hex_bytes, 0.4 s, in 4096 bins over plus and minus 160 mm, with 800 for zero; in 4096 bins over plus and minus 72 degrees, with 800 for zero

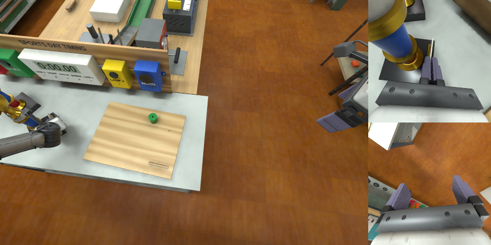R 357 332 184, -5 100 7, 74 -1 68, 94. L -614 694 321, -56 58 59, 77 10 63, 2. Base. Camera 1626, 0 91 42, 100 0 0

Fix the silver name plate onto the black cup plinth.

8008008008008008000007F07DE7FD7DF7FC7D1FF1800800800
